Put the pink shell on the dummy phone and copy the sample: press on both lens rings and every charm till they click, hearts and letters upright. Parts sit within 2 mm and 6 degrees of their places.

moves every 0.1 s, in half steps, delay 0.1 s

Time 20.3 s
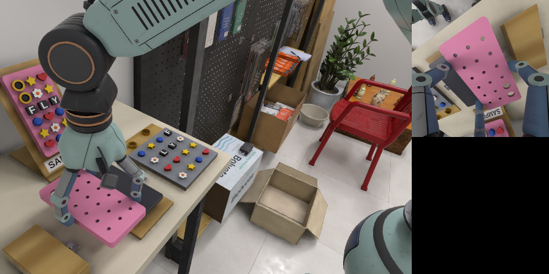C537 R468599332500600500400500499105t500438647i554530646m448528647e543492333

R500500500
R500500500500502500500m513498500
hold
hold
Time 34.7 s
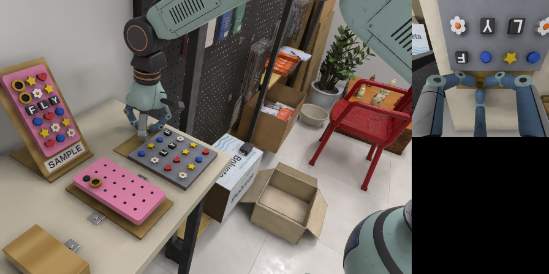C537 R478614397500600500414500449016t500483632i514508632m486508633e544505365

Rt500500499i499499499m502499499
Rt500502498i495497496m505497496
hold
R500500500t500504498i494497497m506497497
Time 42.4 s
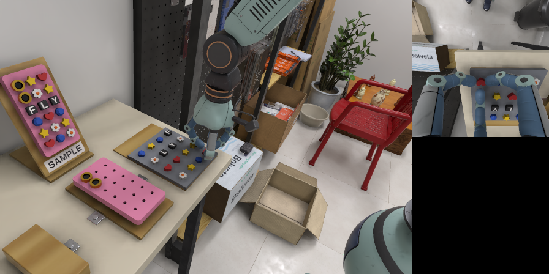C537 R517611382500600500414500448017t500484632i515508633m486508633e563479359

Rt500504500i495497500m504497500
Rt500504500i495497500m504497500
Rt500499500i499500499m501500499
R500502500t500503498i495497496m506497496
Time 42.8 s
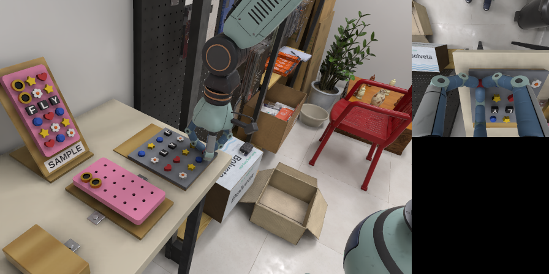C537 R516612382500600500414500448009t500488633i510506634m489506634e563480359

Rt500503497
Rt500504498
R500498500i494497496m507496495
R500494500t500505497i493496495
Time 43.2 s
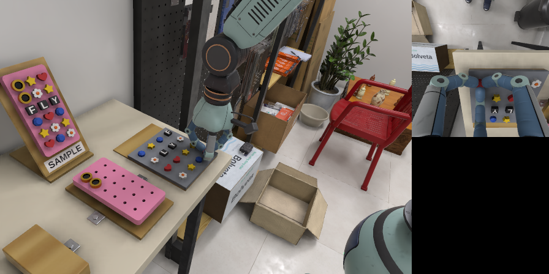C537 R516612382500600500414500448009t500487632i510506633m489506633e563480359

R500488500i492496495m508495494
R497478497t500506496i492495494m509495493
R488464484
R478452466t500507495i490495493m510494492
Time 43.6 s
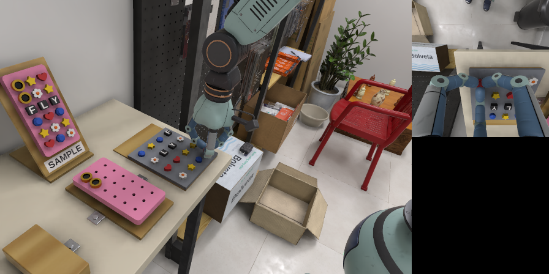C537 R516609382500600500414500448008t500488633i510506633m489506633e564478358

R464460445
R452474429t500508495i489494492m512493491
R446488418
R444496412t500509494i488493491m513492490
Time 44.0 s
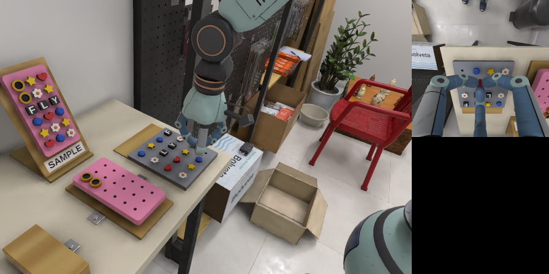C537 R508601369500600501414500449008t500488633i510506633m489506633e564475349

R444502412t500510493i487493490m514492489
R442502413
R442500413t500511493i486492489m515491488
R445500414
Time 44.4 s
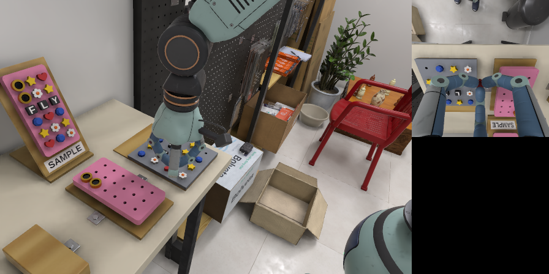C537 R497601352500600501414500449008t500488633i510506633m489506633e558477343

R451502423
R459502438
R471504455498500500500
R483506473
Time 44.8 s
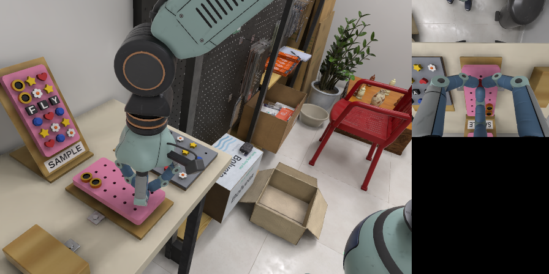C537 R486601335500600501414500449008t500488633i510506633m489506633e552482336

R491504488
R497502497
hold
Rt500511492i485492488m515490486
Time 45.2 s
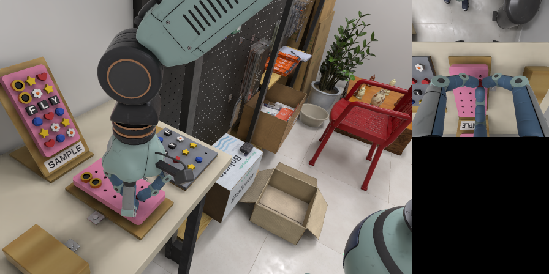C537 R484602332500600500414500449008t500488633i510506633m489506633e550483334

hold
hold
R500506500
R500514498
R500516498
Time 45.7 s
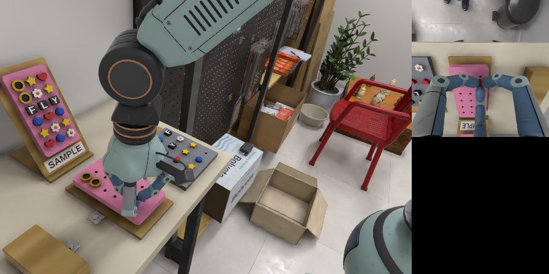C537 R484602332500600500414500449008t500488633i510506633m489506633e550483334

R500516500
R500514500
R500510500
hold
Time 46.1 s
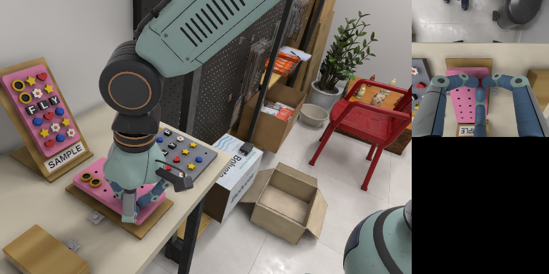C537 R484606331500600500414500449008t500488633i510506633m489506633e548485334

hold
Rt500506496i492496495m508495494
Rt500499500i499500500m501500500
Rt500498500i502501500m498501500
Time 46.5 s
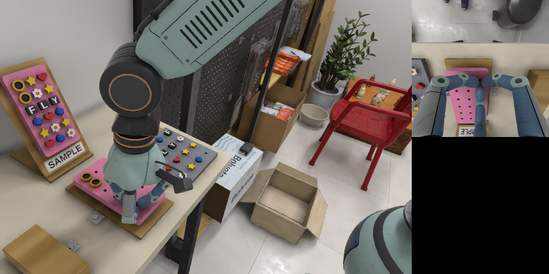C537 R484606331500600500414500449008t500488633i510506633m489506633e548485334

R500500500t500495500i504502500m496502500
R500492500t500492500i508505500m492504500
R501482504i507504500m494504500
R510476514500496500500m497502500
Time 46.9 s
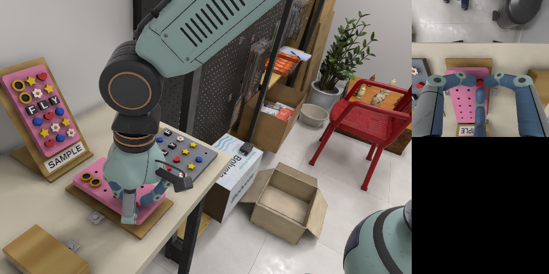C537 R484605331500600500414500449020t500482633i515509633m484509633e548485334

R519478528500490500500t500499500i501501500
R532488548500484500500m500500499
R541496562500478500500
R548500571500476500500
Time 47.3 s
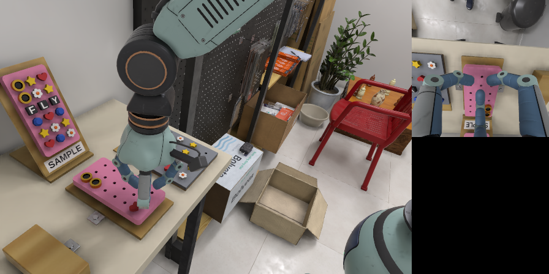C537 R489601339500600500419500441025t500480633i517510633m482510633e553481337

R550500574500476500500
R551498576502474500500
R550500574502474500500
R549506575502476500500
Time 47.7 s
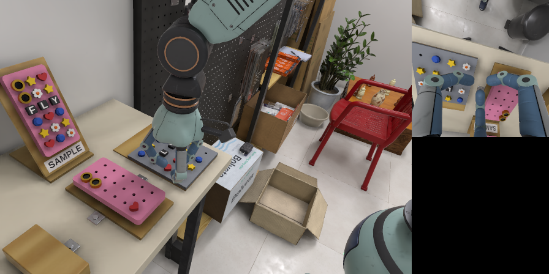C537 R500601355499600500432500427025t500480633i517510633m482510632e559477344

R550514572500476498500
R544522566500478500500
R538530555502482500500
R526530539502486500500
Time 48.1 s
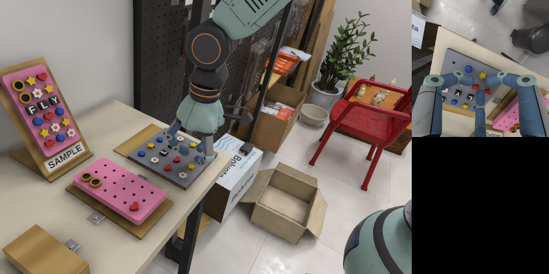C537 R510606371500600500446499416025t500480633i517510633m482510632e563477353

R516526523502492500500
R507514511
hold
R500500500500500500500
